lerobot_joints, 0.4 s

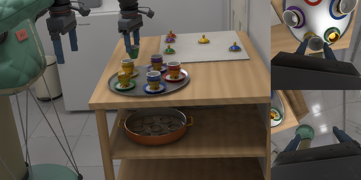R joints 106 82 -82 130 -73 107 -129, 513 -431 243, 0 0 -100, 0 -100 0, 110. L joints 116 22 -109 113 110 -74 64, 634 -66 141, 0 1 -100, -34 -94 0, 53. Torso joints 576. Base. Camera 973 -1500 594, -21 89 -40, 98 19 -9
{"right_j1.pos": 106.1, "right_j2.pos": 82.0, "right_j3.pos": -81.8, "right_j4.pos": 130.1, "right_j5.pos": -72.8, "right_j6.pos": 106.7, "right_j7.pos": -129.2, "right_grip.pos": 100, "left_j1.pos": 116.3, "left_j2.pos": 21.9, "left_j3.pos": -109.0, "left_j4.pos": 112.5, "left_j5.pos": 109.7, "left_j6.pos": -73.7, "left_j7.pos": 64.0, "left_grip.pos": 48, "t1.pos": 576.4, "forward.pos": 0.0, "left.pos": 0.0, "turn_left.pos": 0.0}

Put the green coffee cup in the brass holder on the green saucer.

{"right_j1.pos": 106.1, "right_j2.pos": 81.9, "right_j3.pos": -81.8, "right_j4.pos": 130.2, "right_j5.pos": -72.8, "right_j6.pos": 106.7, "right_j7.pos": -129.0, "right_grip.pos": 100, "left_j1.pos": 114.8, "left_j2.pos": 13.7, "left_j3.pos": -108.1, "left_j4.pos": 109.7, "left_j5.pos": 109.5, "left_j6.pos": -71.6, "left_j7.pos": 69.2, "left_grip.pos": 39, "t1.pos": 576.5, "forward.pos": 0.0, "left.pos": 0.0, "turn_left.pos": 0.0}
